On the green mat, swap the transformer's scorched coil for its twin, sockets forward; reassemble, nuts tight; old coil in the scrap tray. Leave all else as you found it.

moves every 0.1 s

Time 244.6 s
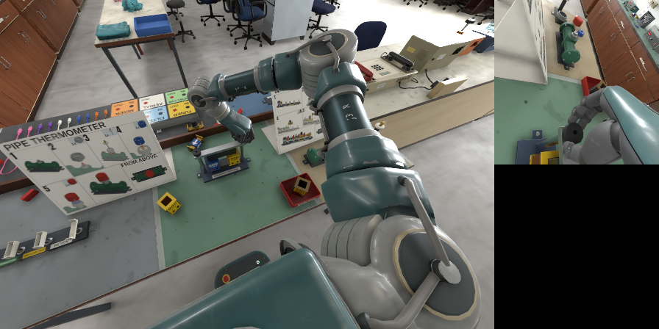C558 R493622355500600500597500476022t515528624i524565625m506565625r490543556l478542551e540544334 E476557

R501499498500560500500
R501499498500559500500
R501500498500559501500
R501500498500560501500
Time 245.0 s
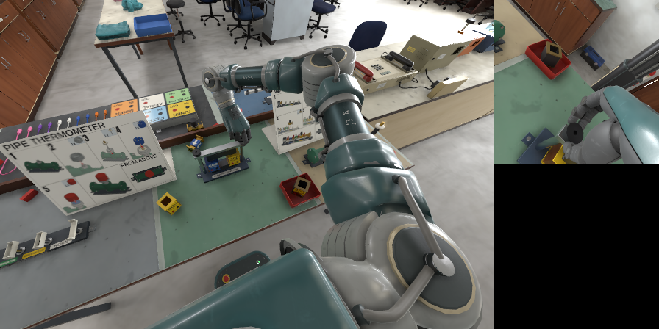C558 R493622355500600500548500412022t515528624i524565625m506565625r490543556l478542551e542550334 E476557

R501499498500560501500
R501499498500560500500
R501500498500560500500
R501500498501560501500
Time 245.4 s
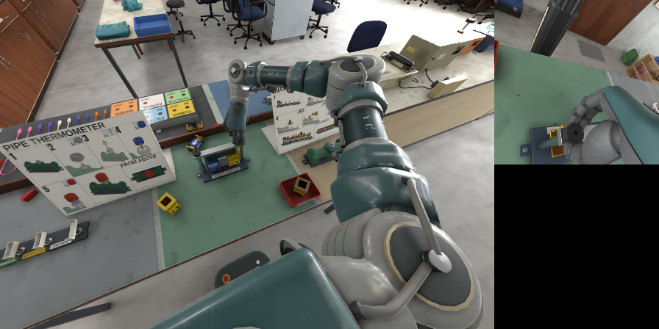C558 R493622355501600500468500405022t514528624i524564625m506565625r490543556l478542551e556553332 E476557

R501499498501560501500e553498483
R501499498501560501500
R501500498501560501500
R501499498501557501500t505517495
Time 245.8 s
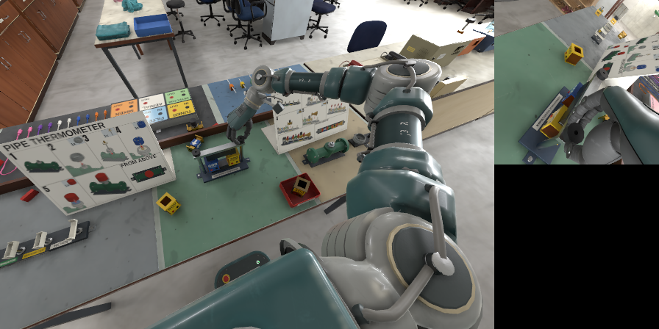C558 R493622355501600500409500460022t513529624i524565625m506566625r490543556l478542551e576552325 E476557

R501499498501550501500e532487480
R500500498501544500500
R500499498501531501500
R499499498501515501500
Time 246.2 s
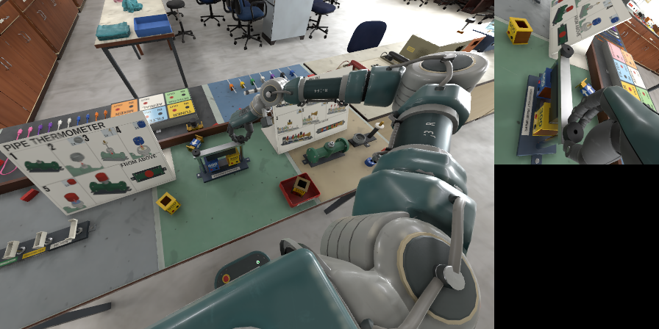C558 R493622356500600499401500511021t515529624i524566625m506566625r490543556l478542551e585546319 E476557

hold
hold
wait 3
R499498497
Rt501516495m500490496
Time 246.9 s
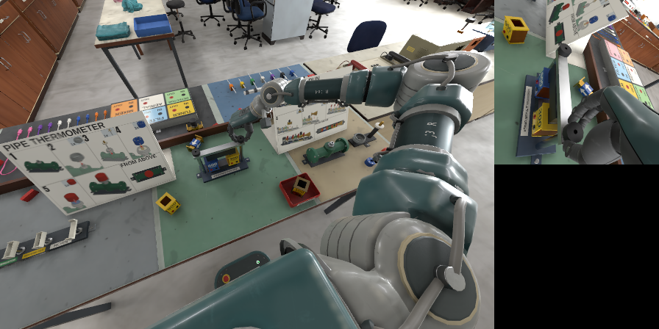C558 R493622355500600500401500512022t516529624i524566625m506566625r490543556l478542551e585546319 E476557

hold
hold
R499498498501498500500t501510497i499496499m500493498
R499498498500495500500t500502500i500499500m500498500
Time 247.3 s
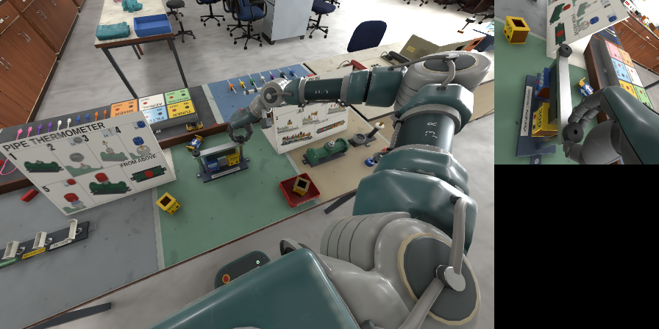C558 R493622355500600500401500510022t515529624i524566625m506566625r490543556l478542551e585546318 E476557

R499498498500489500500t500499500i500501500m500501500
R499499498500482499500t500499500i500502500m500502500
R500499498501466499500t500499500i500502500e487517510
R500499499500452500500t500498500i500503500m500503500
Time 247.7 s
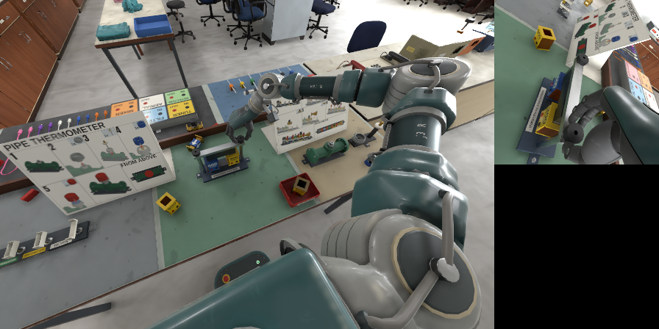C558 R493622355501600501403501476027t516527624i524568625m506568626r490543556l478542551e582549321 E476557

R499500499499444500500t500495500i500504500m500504500r500499502l500499501
R498500499500442500500r500498505l501497503
R499499498500441500500r500499504l501498505
R500499498500441500500r500498506
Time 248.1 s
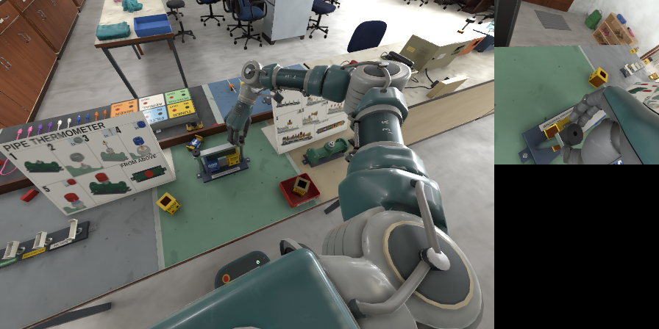C558 R493622355499600500449499414035t515522624i524572625m506572626r490542560l479539555e566554329 E476557

R500499498500442499500m501500500r500499505l500500502e449496515
R500500498501442499500r500499504l500500502
R500499499501442499500
R500500499501442499500r500500502l500500502
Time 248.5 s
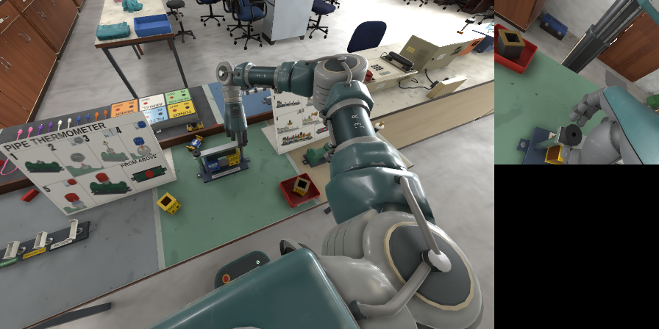C558 R493622355499600499526499404035t515522624i524572625m507572626r490540565l478539557e549554334 E476557

R500499500502442499500e468485503
R500499499502442499500l500500502e472473501
R500498499502442499500
R500499499501442499500l501500501
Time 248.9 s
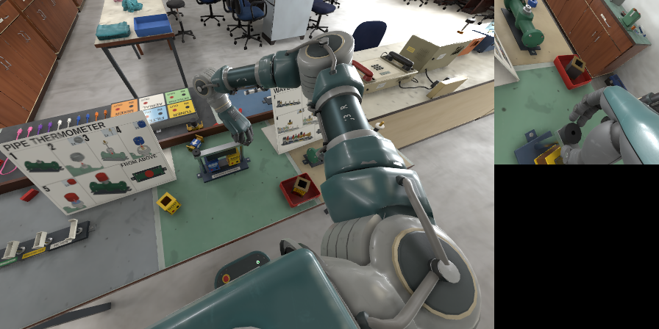C558 R493622355499600500588501452035t515522624i524572625m507572626r490540566l478539559e539545334 E476557

R500500499500442499500
R500500499500442499500e505485498
R500499499501442499500
R499499499501442500500
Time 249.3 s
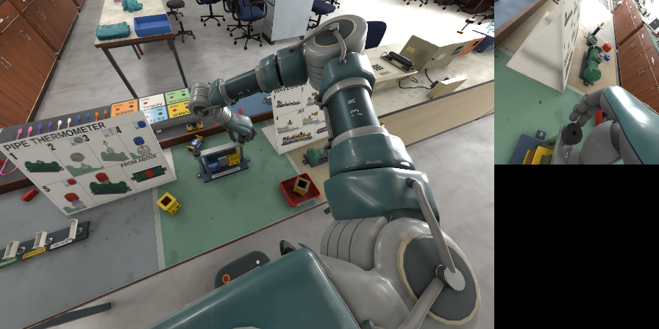C558 R493622355500600500595500531035t515522624i524572625m507572626r490540566l479539559e541539334 E476557

R499499499500443500500
R499499499500443500500
R500499499501443500500e542495491
R500499498501442500500e551503488
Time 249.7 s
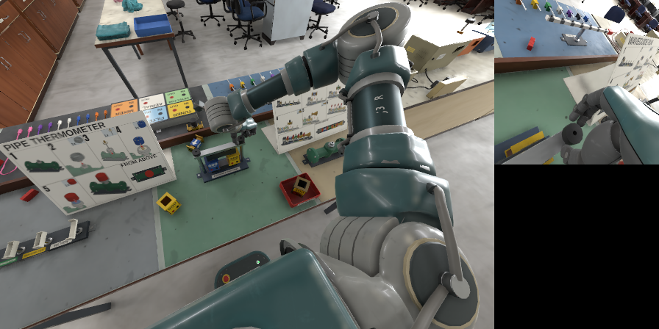C558 R493622355500600500544500590035t515522624i524572625m507572626r490540566l479539559e553535331 E476557

R500499498500442500500e559514484
R500499499500443500500e561520480
R500500500501443500500
R500500500501444500500
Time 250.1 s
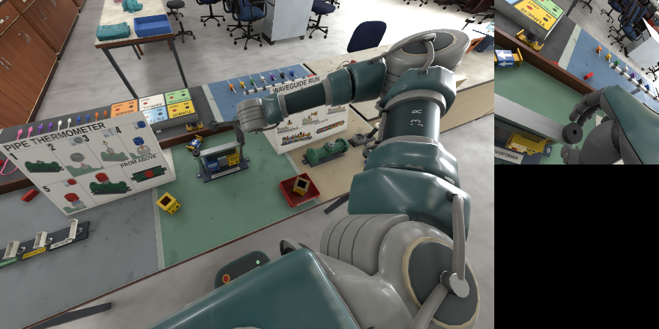C558 R493622355500600500466501594035t515522624i524572625m507572626r490540566l479539559e575541324 E476557

R500500499501450500500
R500499500500458500500
R499499500500464500500
R499499501500476501500
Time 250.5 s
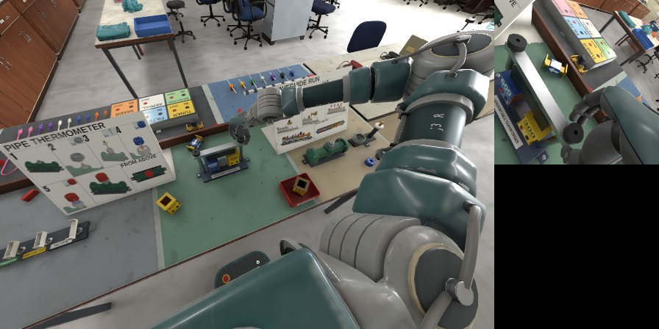C558 R492622355501600500421500561035t515522624i524572625m507572626r490540566l479539559e584539319 E476557

hold
hold
R500499498500500500500
hold
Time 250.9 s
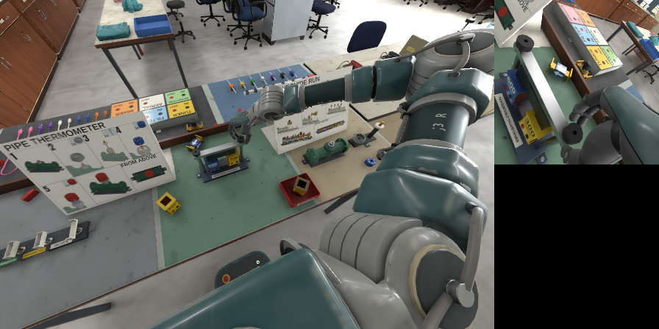C558 R493622355500600500418500557035t515522624i524572625m507572626r490540566l479539559e584539318 E476557

hold
Rt500505500i500495500m500494500
hold
Ri500495500m500494500
Rt499504500i500495500m500494499
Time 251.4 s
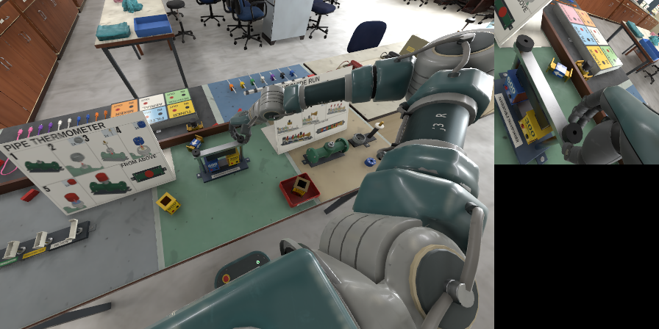C558 R493622355500600500418500557025t516526624i524567626m507566626r490540566l479539559e584539318 E476557

Rt499499500i500495500m500499499
Rt500502500i500499500m500498499
Rt501509498i499497499m499495498r500500498l500500499
Rt501513497i499495498m499493498r500500497l500500497
R499500498500507500500e502507500
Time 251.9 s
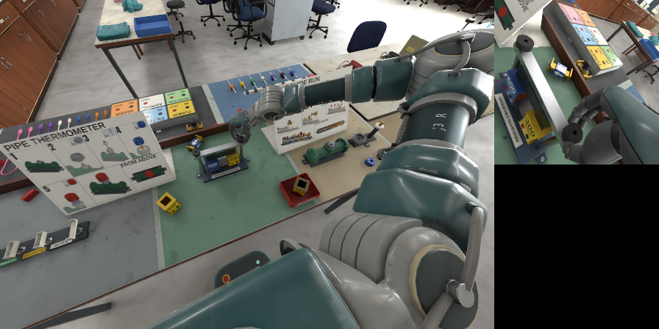C558 R493622355500600500418500558022t515528624i524565625m506565625r490540564l479539557e584539318 E476557

R499500498500522500500t501512497i499493498m500493498r500500497l501500497e503520501
R500500498500535500500m500493498r500500497e501530503
R500500499500545500500t502513496m500492497r500500497l501501498
R500500499500552500500t503515496i499492498m500491497r500500497l500500498
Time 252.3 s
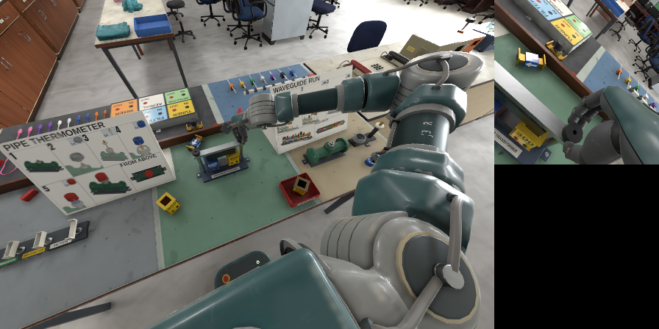C558 R493622355500600499456501590022t515528624i524565625m506565625r490540561l479540555e583547320 E476557

R499500499501558500500t502516496i499491498m500490497l500500498
R499499499501560500500r500500497l500500498
R499500498500560500500t502517495l500501498e449505523
R499500498500560500500m499492497r499501498
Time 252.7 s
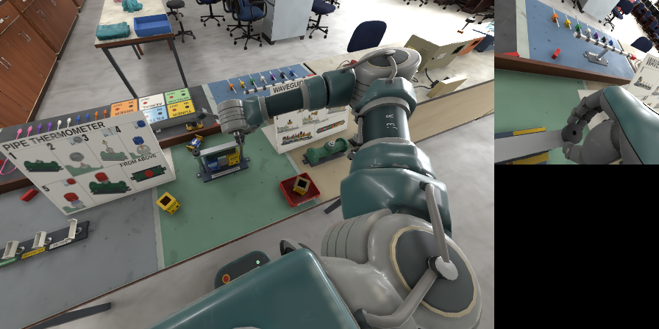C558 R493621355499600500535500594021t515527624i524564625m507564626r491540558l479540552e566549329 E476557

R500500498499560500500e452505515
R500500498499560500500e451495511
R499500498499560499500r500501499l500501499e451480508
R499500498499560499500e456476504
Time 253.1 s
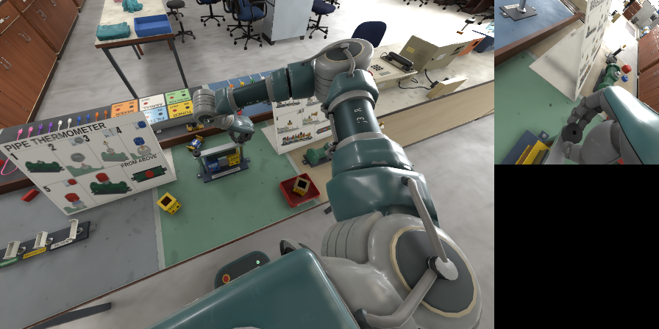C558 R493623355500600500593500537021t515528624i524564626m506564626r490541557l478541551e548548334 E476557

R500499498500560500500e466486502
R500499498500560501500r500502499
R500500498500560501500
R500500498500560501500
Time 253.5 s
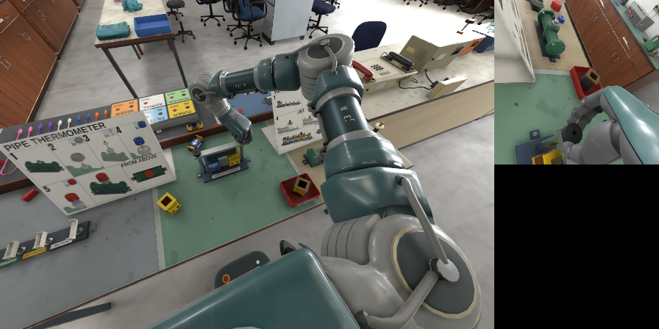C558 R493622355500600500590500456021t516528624i524564626m506563626r490543556l478541551e539546334 E476557

R500500498500559500500
R501500498500559500500
R501500498500559500500
R501500498500560501500
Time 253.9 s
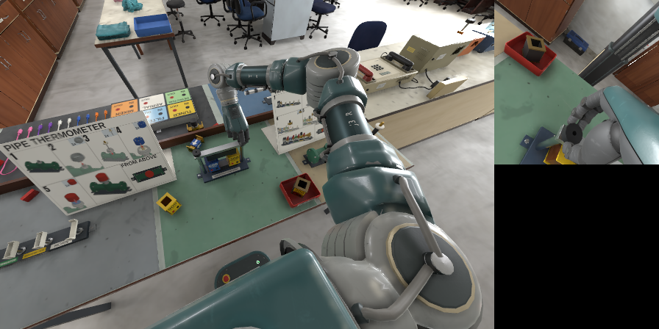C558 R493622355501600500529500404021t515527624i524564626m506563626r490543556l478541551e544552334 E476557

R501500498500560501500
R501500498500560501500
R501500498500559500500e549499488
R501500498501559500500
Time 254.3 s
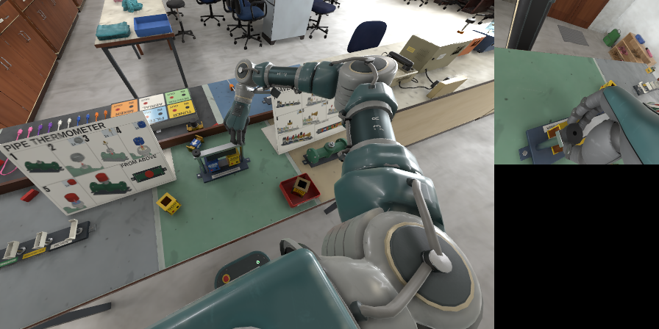C558 R493622355501600499449500414021t514528624i524564626m506564626r490543556l478541551e561553331 E476557

R501500498501560500500
R501500498501560501500
R500500498501556501500
R500500497501549501500e532487480
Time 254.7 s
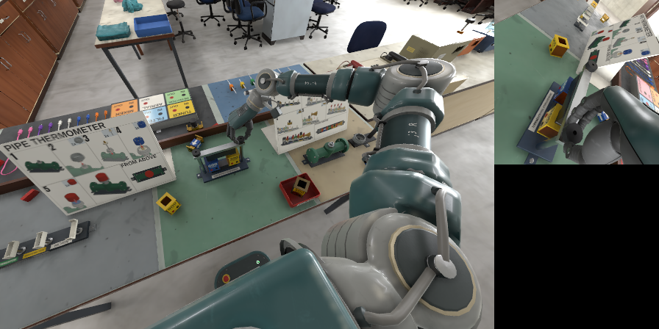C558 R493622356500600499403500476021t514528624i524564626m506564626r490543556l478541551e579551323 E476557

R500500498502543500500
R500499497501531500500
R500499497501516500500i498491497
hold
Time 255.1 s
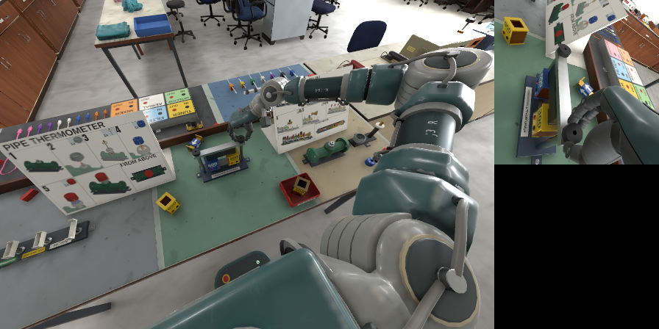C558 R493622356500600499401500513021t515528624i524565626m506564626r490543556l478541551e585545319 E476557

hold
R500499497501499500500t503516496
R500499497501497500500t501508499i500496499m500496499
R500499498501494500500t500499500i501500500m500500501
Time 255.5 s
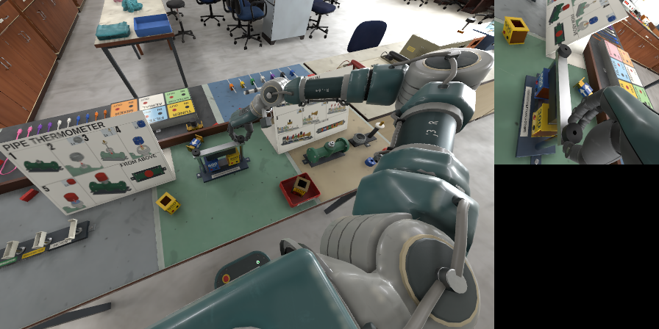C558 R493622355500600500401500511022t515528624i524565626m506565626r490543556l478541551e585545319 E476557

R500499498500489500500i500501500m500501500
R499499497500481499500t500498500i499501500m500502500
R499500497500466499500t500498500i499502500m500502499e486519511
R499500498501451500500t500496500i500502500m500503500
